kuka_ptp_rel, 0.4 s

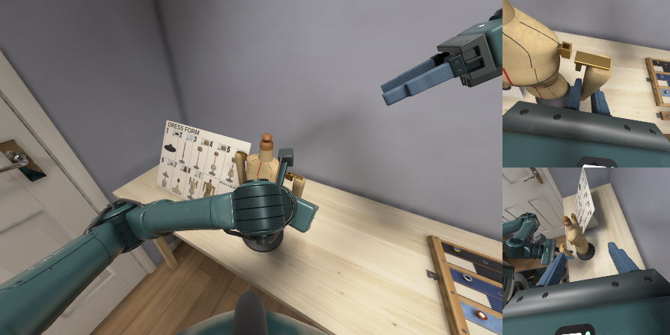R joints 147 70 -116 101 -43 70 -26, 441 -250 480, 36 66 -65, 86 -50 -3, 78. L joints 62 8 -71 124 -152 93 58, 391 -105 244, 61 -45 -65, -60 -80 0, 18. Torso joints 396. Base. Camera 116 0 558, 80 0 -60, -1 -100 0

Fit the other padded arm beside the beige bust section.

R: PTP_REL {A1 -0.05, A2 0.46, A3 0.26, A4 -0.07, A5 -0.19, A6 0.62, A7 -1.36}
R: GRIP(80.6)
L: PTP_REL {A1 -0.01, A2 0.04, A3 0.01, A4 0.13, A5 0.00, A6 0.08, A7 0.03}
L: GRIP(11.4)
